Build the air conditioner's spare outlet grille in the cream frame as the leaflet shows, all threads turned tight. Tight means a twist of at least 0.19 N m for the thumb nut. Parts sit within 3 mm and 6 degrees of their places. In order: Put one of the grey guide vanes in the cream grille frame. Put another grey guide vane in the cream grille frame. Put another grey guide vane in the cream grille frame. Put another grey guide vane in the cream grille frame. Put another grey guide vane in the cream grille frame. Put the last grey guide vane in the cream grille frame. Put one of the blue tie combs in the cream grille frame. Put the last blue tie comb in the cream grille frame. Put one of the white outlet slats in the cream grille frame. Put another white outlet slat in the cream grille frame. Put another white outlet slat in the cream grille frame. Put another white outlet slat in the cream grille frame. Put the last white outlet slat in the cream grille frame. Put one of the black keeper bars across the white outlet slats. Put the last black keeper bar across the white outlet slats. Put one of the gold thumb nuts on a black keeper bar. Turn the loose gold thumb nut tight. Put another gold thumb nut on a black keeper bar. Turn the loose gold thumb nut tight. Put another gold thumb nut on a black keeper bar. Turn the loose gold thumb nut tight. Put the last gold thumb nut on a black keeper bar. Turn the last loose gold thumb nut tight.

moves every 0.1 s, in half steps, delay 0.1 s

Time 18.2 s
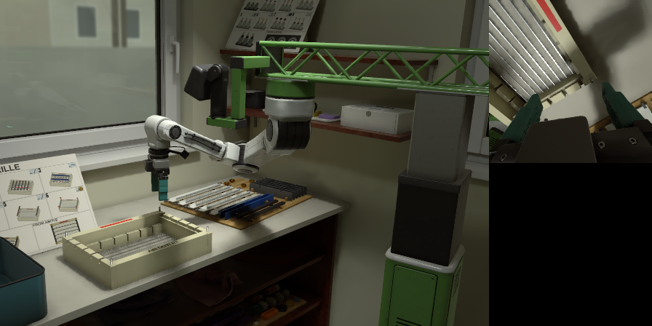C514 R431633655500600500463500593094e505606685

Re490504515
Re492504514
Re493506512
Re491506511
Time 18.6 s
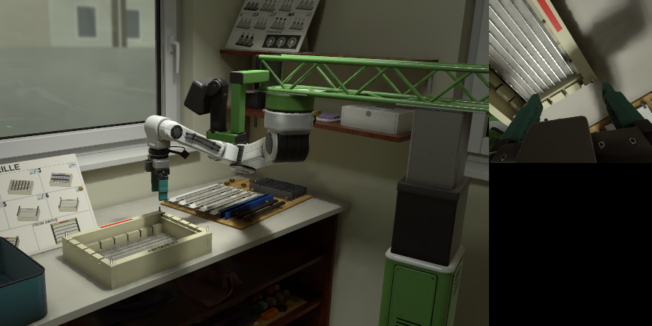C514 R431633655500600500463500593094e503607689

Re493506509
Re494504508
Re494504508
Re494506508
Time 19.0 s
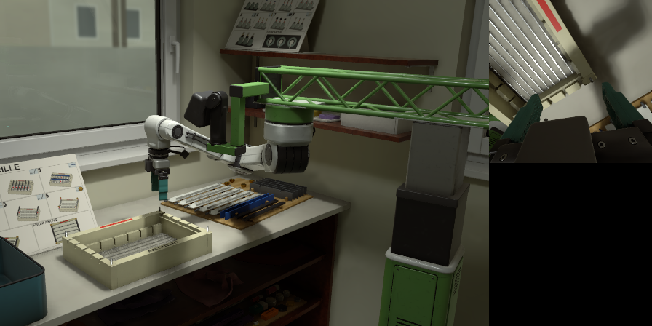C514 R431633655500600500463500593094e502608691

R500500500e494506508
Re495504506
R500500500
Re498502503
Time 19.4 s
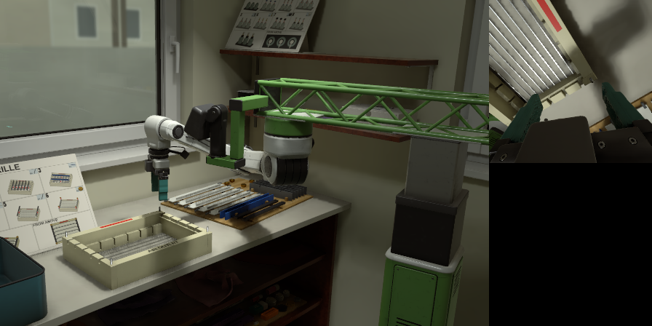C514 R431633655500600500463500593094e500609692

hold
Re496506502
hold
hold
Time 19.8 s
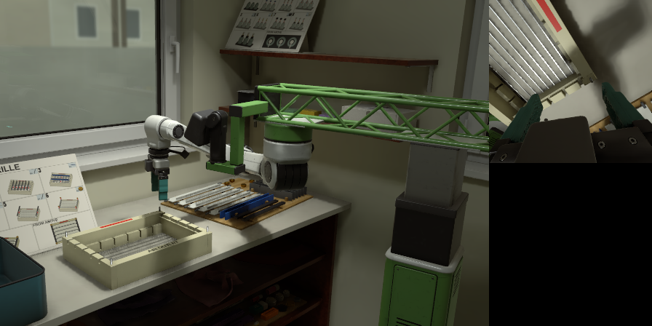C514 R431633655500600500463500593094e500610693

R500500500e500500500
hold
hold
hold
